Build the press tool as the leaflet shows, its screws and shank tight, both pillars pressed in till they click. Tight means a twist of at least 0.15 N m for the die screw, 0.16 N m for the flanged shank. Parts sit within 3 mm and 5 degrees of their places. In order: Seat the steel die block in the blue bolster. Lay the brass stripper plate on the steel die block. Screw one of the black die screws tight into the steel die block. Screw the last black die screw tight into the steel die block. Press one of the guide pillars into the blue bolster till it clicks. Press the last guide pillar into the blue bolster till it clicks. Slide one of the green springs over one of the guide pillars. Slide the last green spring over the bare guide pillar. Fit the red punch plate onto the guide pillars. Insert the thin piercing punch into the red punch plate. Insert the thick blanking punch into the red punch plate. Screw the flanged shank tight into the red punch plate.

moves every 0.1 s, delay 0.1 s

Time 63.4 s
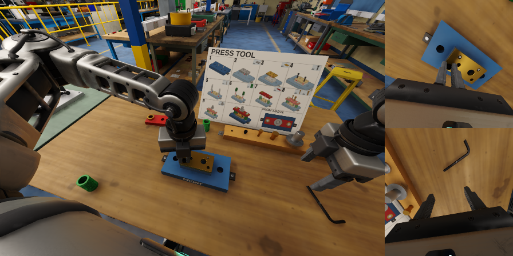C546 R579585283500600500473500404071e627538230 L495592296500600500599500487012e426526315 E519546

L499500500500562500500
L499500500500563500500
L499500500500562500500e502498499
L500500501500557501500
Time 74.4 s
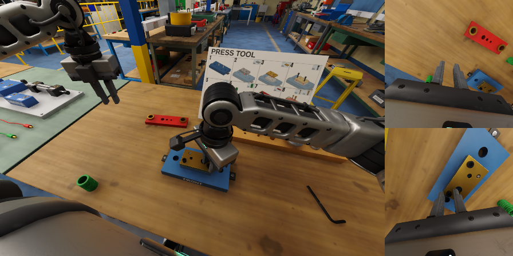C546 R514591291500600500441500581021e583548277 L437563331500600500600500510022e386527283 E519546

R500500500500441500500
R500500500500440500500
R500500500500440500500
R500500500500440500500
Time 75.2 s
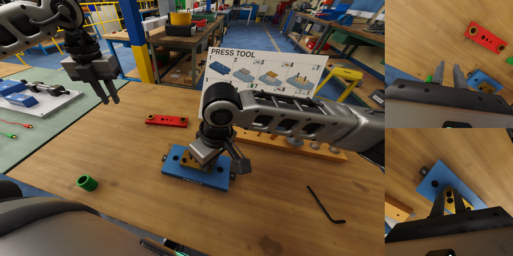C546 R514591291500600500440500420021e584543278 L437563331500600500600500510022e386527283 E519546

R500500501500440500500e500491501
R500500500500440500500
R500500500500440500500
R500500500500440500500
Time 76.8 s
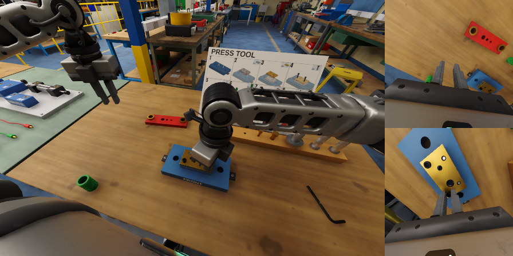C546 R513591291500600500557500582012e584538278 L437563331500600500600500510022e386527283 E519546

R500500500500547500500
R500500500500559500500
R500500500500561500500e500499500
R500500500500561500500
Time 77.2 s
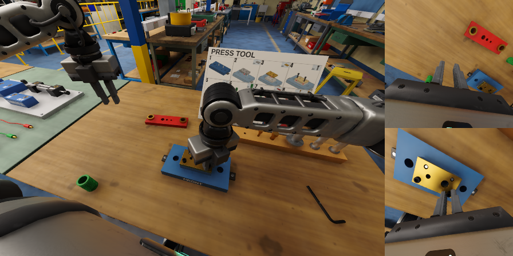C546 R513591291500600500595500530011e584539278 L437563331500600500600500510022e386527283 E519546

R500500500500561500500
R500500500500561500500
R500500500500561500500
R500500500500561499500
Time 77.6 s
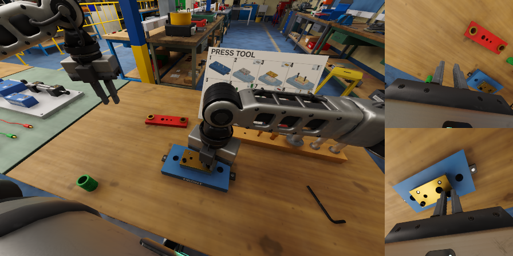C546 R513591291499600500583500444011e585540278 L437563331500600500600500510022e386527283 E519546

R500500500500561500500
R500500500500561500500e500501500
R500500500500561500500
R500500500500561500500
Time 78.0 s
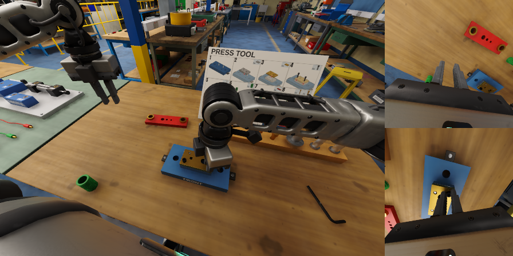C546 R513591291500600500509500400011e584541278 L437563331500600500600500510022e386527283 E519546

R500500500499562500500
R500500500499562500500
R500500500500561500500
R500500500500561500500
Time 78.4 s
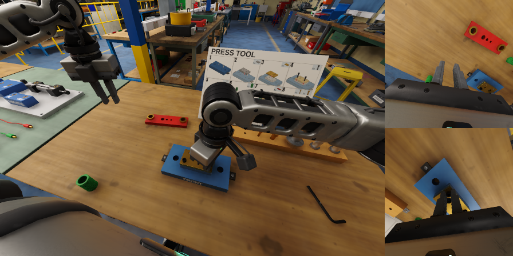C546 R513591291500600500427500432011e584543278 L437563331500600500600500510022e386527283 E519546

R500500500500561500500e499502500
R500500500500561500500
R500500500500561500500
R500500500500561500500
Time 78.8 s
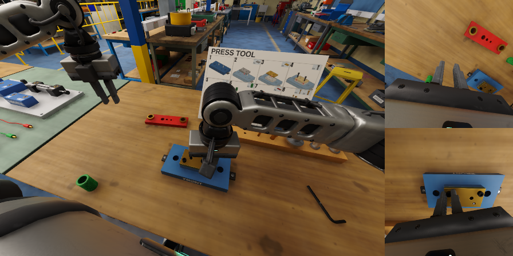C546 R513591291500600500401500514011e584544278 L437563331500600500600500510022e386527283 E519546

R500500500500561500500
R500500500500561500500
R500500500500557500500e500504499
R500500500500536500500
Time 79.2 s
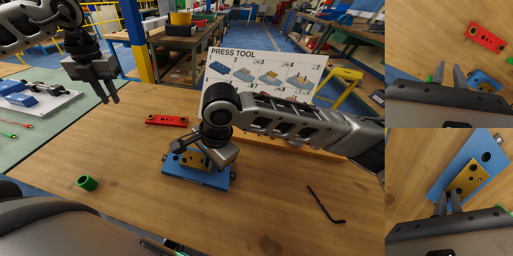C546 R513591291500600500457500590011e583548277 L437563331500600500600500510022e386527283 E519546

R500500500500514500500
hold
hold
R500500500500498500510
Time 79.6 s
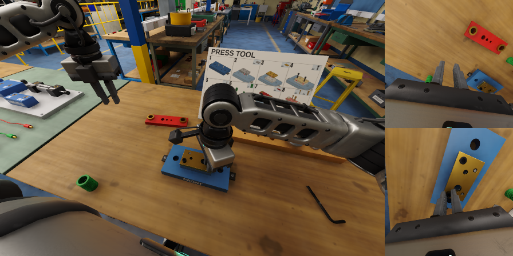C546 R513592291500600500469500595011e583548277 L437563331500600500600500510022e386527283 E519546

R500500500500492500500
R500500500500472500500
R500500500500452500500
R501500500500442500500
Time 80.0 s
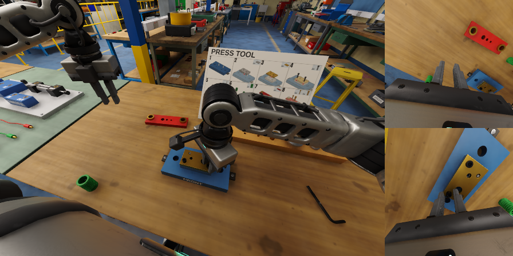C546 R513592291500600500444500583021e583548277 L437563331500600500600500510022e386527283 E519546

R501500500500440500500
R500500500500440500500
R500500500500440500500
R500500500500439500500e501492501
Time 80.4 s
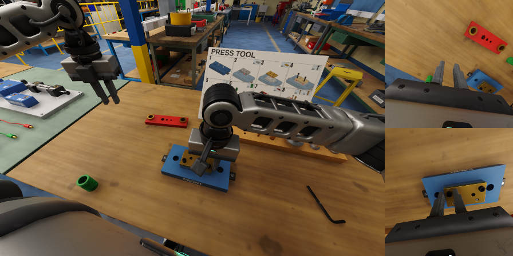C546 R514592291500600500400500499021e584545277 L437563331500600500600500510022e386527283 E519546

R500500500500439500500
R500500500500440500500
R500500500500440500500
R500500501500440500500
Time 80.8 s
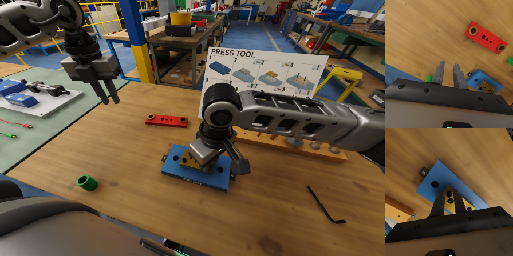C546 R514591291500600500438500422021e584543278 L437563331500600500600500510022e386527283 E519546

R500500500500440500500
R500500500500440500500
R500500500500440500500e499492501
R500500500500440500500
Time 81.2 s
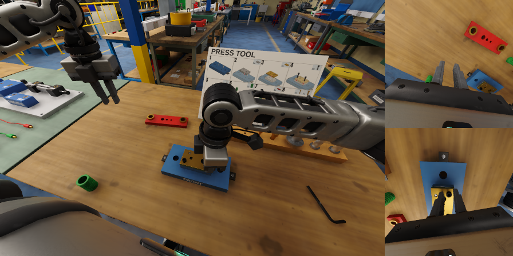C546 R514591291500600500510500401021e584542278 L437563331500600500600500510022e386527283 E519546

R500499500500440500500
R500500500500439500500
R500500500500439500500
R500500500500440500500
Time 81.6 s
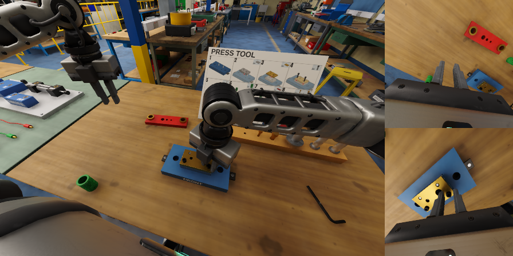C546 R514591291500600500589500455021e584539278 L437563331500600500600500510022e386527283 E519546

R500500500500440500500
R500500500500440500500
R500500500500440501500
R500500500500440501500e500495500
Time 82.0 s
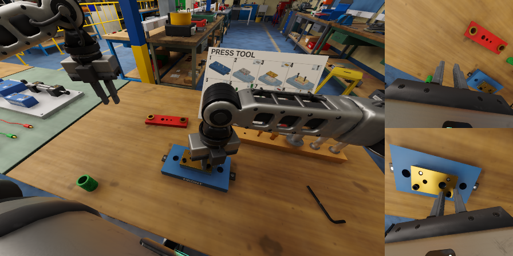C546 R514591291500600500592500540021e585539278 L437563331500600500600500510022e386527283 E519546

R500500500500443500478
R500500500500462500500
R500500500500487500500
R500500500500520500500
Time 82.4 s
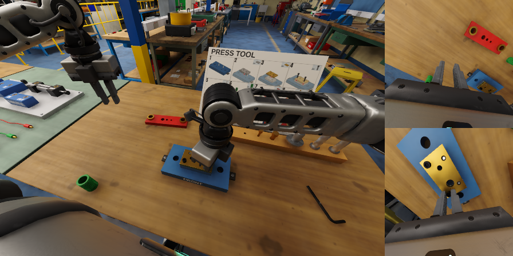C546 R514591291500600500557500582011e585538278 L437563331500600500600500510022e386527283 E519546

R500500500500546500500
R500500500500559500500
R500500500500561500500
R500500500500561500500e500500500
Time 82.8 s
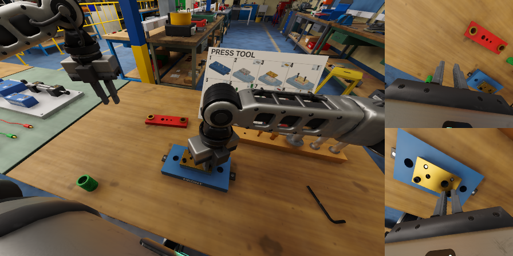C546 R513591291500600500595500530011e585539278 L437563331500600500600500510022e386527283 E519546

R500500500500561500500
R500500500500561500500
R501500500500561500500
R501500500500561500500
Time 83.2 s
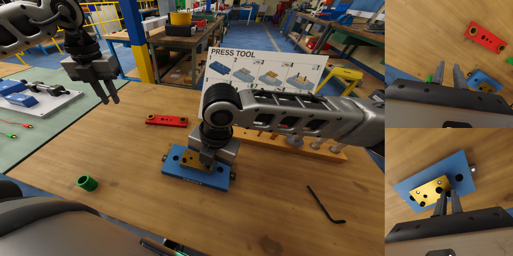C546 R513591291500600500583500444011e585539278 L437563331500600500600500510022e386527283 E519546

R501500500500562500500
R501500500499562500500e499501500
R501500500499561500500
R501500500500561500500
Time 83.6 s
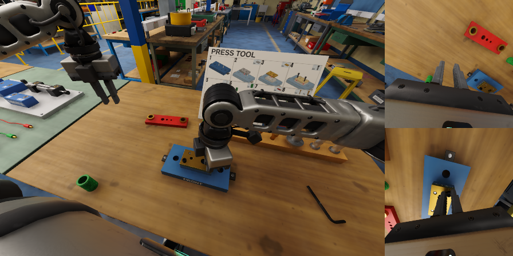C546 R513592291499600500497500400011e585541278 L437563331500600500600500510022e386527283 E519546

R501500500500561499500
R501500500499561500500
R501500500499561500500
R501500500500561500500
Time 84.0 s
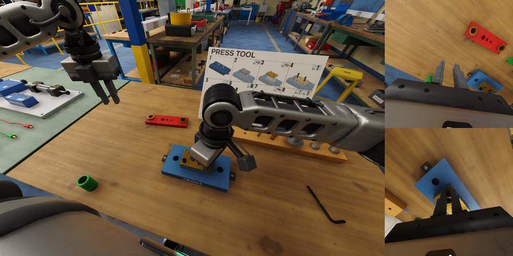C546 R513592291499600500427500431011e584543278 L437563331500600500600500510022e386527283 E519546

R501500500500561500500e499502500
R500500500500561500500
R500500500499561500500
R500500500499562500500
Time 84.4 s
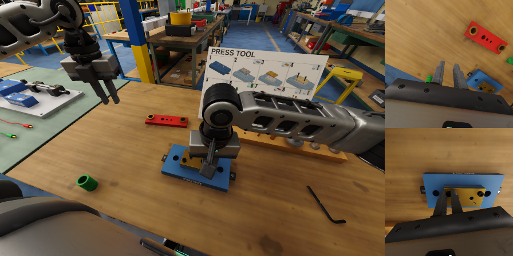C546 R513591291500600500403500525011e584545277 L437563331500600500600500510022e386527283 E519546

R500500500500562500500
R500500500500561500500
R500500500500557500500e498502500
R500500500500536500500
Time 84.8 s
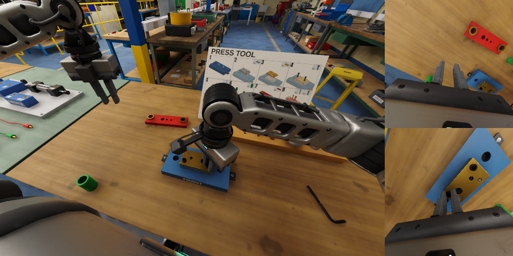C546 R513591291500600500449500586011e584548277 L437563331500600500600500510022e386527283 E519546

R500500500500514500500
hold
hold
R500500500500497500510
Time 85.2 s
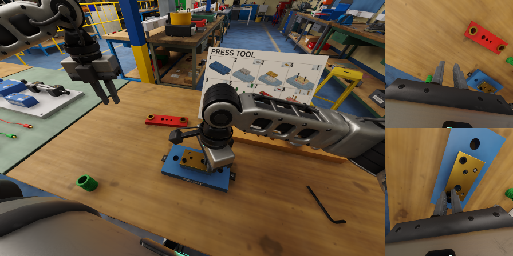C546 R513592291500600500470500595011e584548277 L437563331500600500600500510022e386527283 E519546

R500500500500491500500
R500500500500472500500
R500500500500452500500
R500500500500442500500
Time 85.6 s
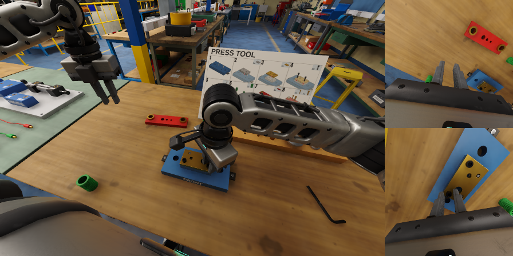C546 R513592291500600500444500583021e584548277 L437563331500600500600500510022e386527283 E519546

R501500500500440500500
R501500500500440500500
R500500500500440500500
R499500500500440500500
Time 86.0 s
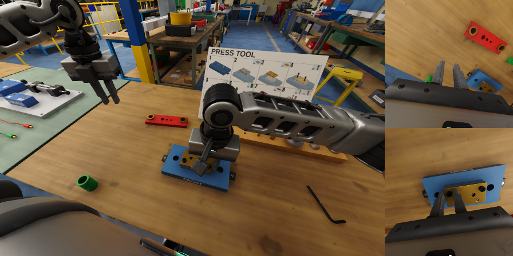C546 R514592291500600500400500510021e584546277 L437563331500600500600500510022e386527283 E519546

R499500500500440500500e501492501
R500500500500440500500
R501500500500440500500
R500500500500440500500
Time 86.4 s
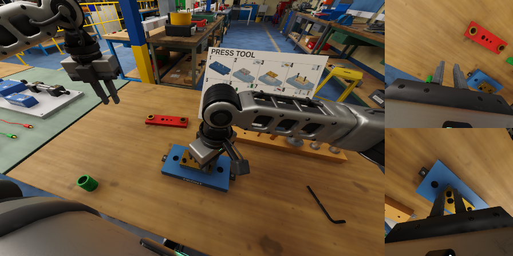C546 R514592291500600500429500429021e584543278 L437563331500600500600500510022e386527283 E519546

R500500500500439500500
R500500500500439500500
R500500500500440500500
R500500500500440500500
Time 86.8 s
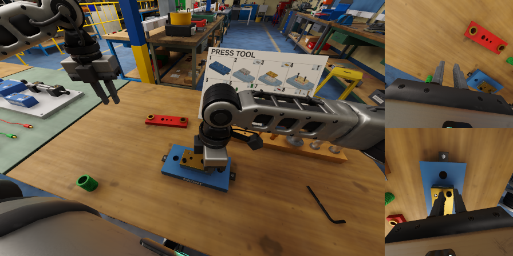C546 R514592291500600500510500401021e584542278 L437563331500600500600500510022e386527283 E519546

R500500500500440500500e500493501
R500500500500440501500
R500500500500440501500
R500500500501440500500
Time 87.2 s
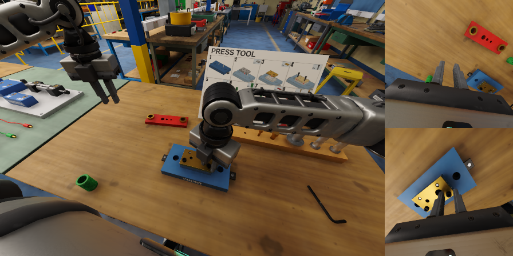C546 R514591291500600499583500445021e585539278 L437562331500600500600500510022e386527283 E519546

R500500500501440500500
R500500500500439500500
R500500500500439500500e501494500
R500500500500440500500
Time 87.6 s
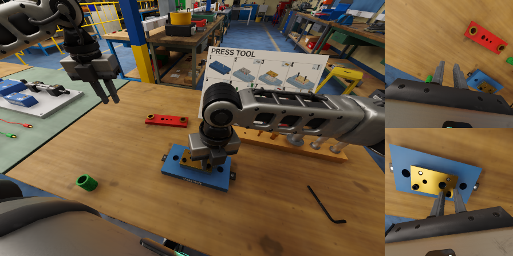C546 R514591291500600500592500540021e585538278 L437563331500600500600500510022e386527283 E519546

R500500500500444500478
R500500500500462500500
R500500501500487500500
R500500501500520500500
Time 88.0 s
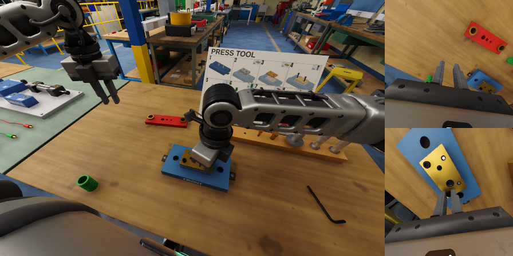C546 R514592291500600500557500582012e585537278 L437563331500600500600500510022e386527283 E519546

R500500501500546500500
R500500501500559500500
R500500501500561500500
R500500501500562500500e500500500
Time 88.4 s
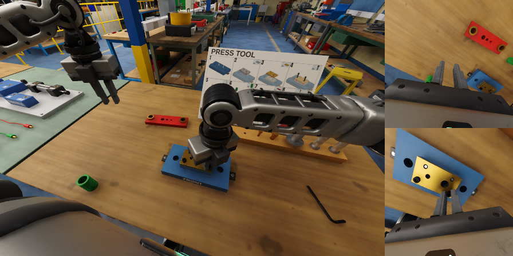C546 R513592291500600500598500520012e584539278 L437563331500600500600500510022e386527283 E519546

R500500501500562500500
R500500501500562500500
R501500501500561500500
R501500501500561500500
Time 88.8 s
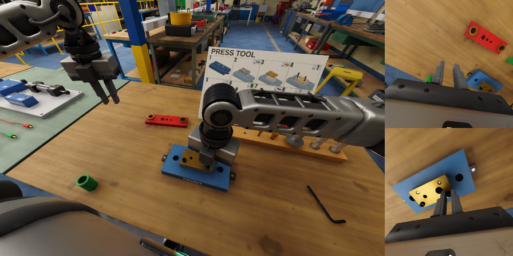C546 R513592291500600500583500444012e585539278 L437563331500600500600500510022e386527283 E519546

R501500501500562499500
R501500501500562499500
R501500500500562500500e499500500
R501500500500562500500
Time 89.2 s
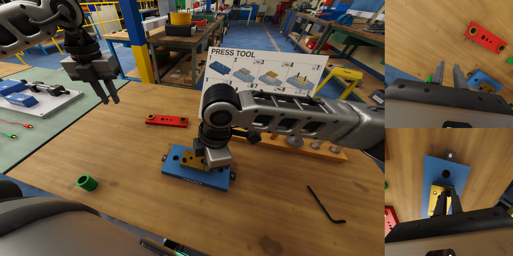C546 R513592291500600500508500400012e584541278 L437563331500600500600500510022e386527283 E519546

R501500500500561500500
R501500500499561500500
R501500500499561500500
R501500500500561500500
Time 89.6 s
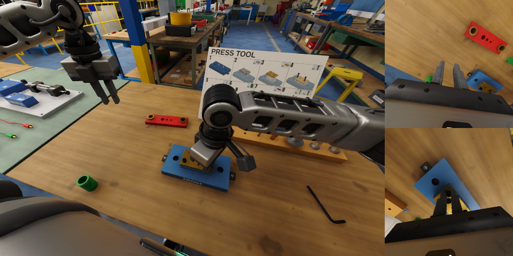C546 R513592291500600500420500440012e584543278 L437563331500600500600500510022e386527283 E519546

R501500500500561500500
R501500500500561500500e498503500
R501500500499561500500
R500500500499562500500
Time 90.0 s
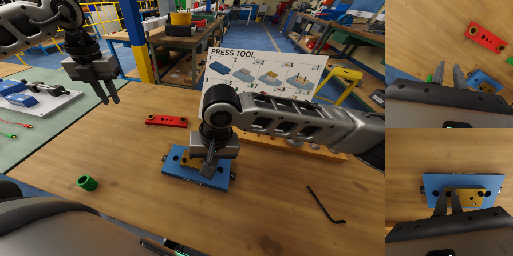C546 R514592291500600500403500525012e584545277 L437563331500600500600500510022e386527283 E519546

R500500500500562500500
R500500500500561500500
R500500500500557500500e498503500
R500500500500536500500
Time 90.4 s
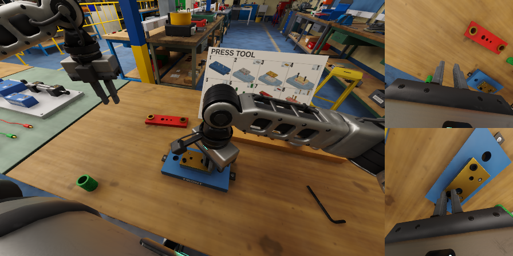C546 R514592291500600500449500586012e584548277 L437563331500600500600500510022e386527283 E519546

R500500500500513500500
R500500500500502500500
hold
R500500500500500500510
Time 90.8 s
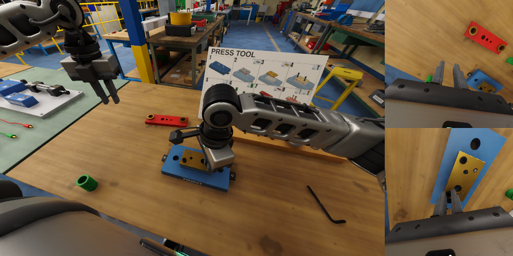C546 R514592291500600500469500595012e584548277 L437563331500600500600500510022e386527283 E519546

hold
hold
hold
R500500500500496500500
R500500500500475500500
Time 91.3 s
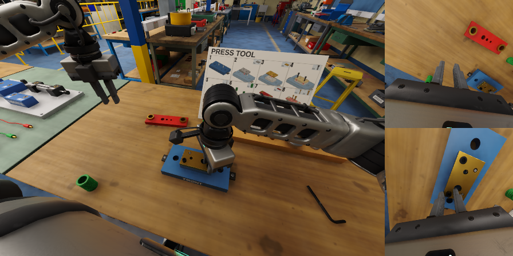C546 R514592291500600500468500595022e584548277 L437563331500600500600500510022e386527283 E519546

R500500500500453500500
R500500500500441500500
R500500500500439500500
R500500500500439500500
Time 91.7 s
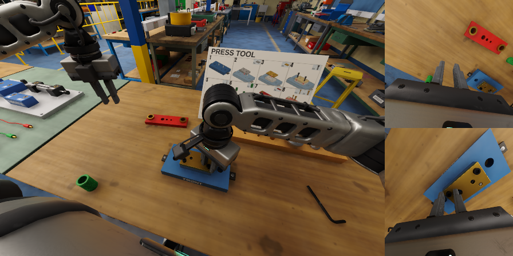C546 R513592291500600500416500554022e584546277 L437563331500600500600500510022e386527283 E519546

R500500500500439500500
R500500500500439500500e501492501
R500500500500439500500
R500500500500439500500
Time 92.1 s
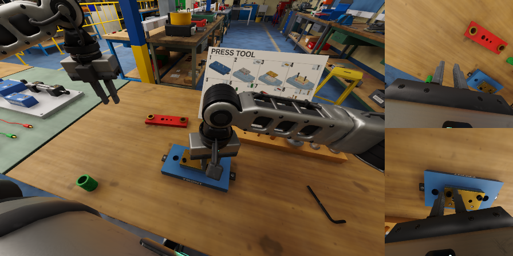C546 R513592291500600500402500479022e584544278 L437563331500600500600500510022e386527283 E519546

R500500500500439500500
R500500500500439500500
R500500500500439500500
R500500500500439500500e502494500
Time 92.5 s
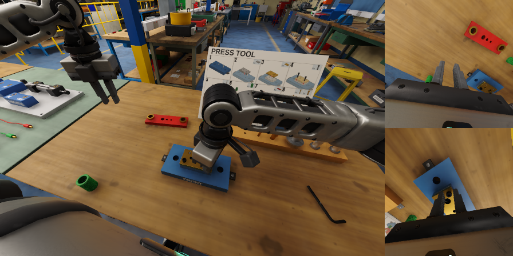C546 R514592291500600500456500410022e584542278 L437563331500600500600500510022e386527283 E519546

R500500500500438500500
R500500500500438500500
R500500500500439500500
R500500500500439500500
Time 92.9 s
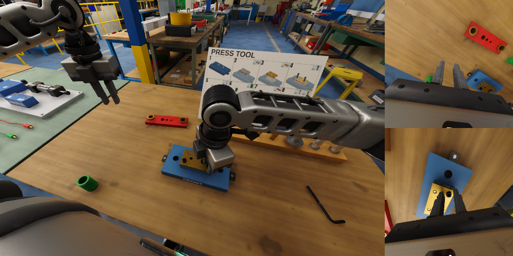C546 R514592291500600500543500410022e584541278 L437563331500600500600500510022e386527283 E519546

R500500500500439501500
R500500500500439501500
R500500500500439500500e502495500
R500500500501439500500
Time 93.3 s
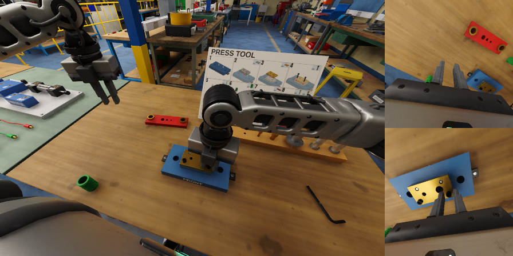C546 R514592291500600500597500477022e585540278 L437563331500600500600500510022e386527283 E519546

R500500500500439500500
R500500500500439500500
R500500500500443500478
R500500500500464500500
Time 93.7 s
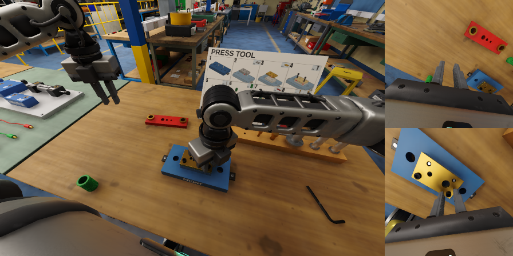C546 R514592291500600500579500562022e584539278 L437563331500600500600500510022e386527283 E519546

R500500500500486500500
hold
R500500500500504500500
R500500500500525500500e501498500
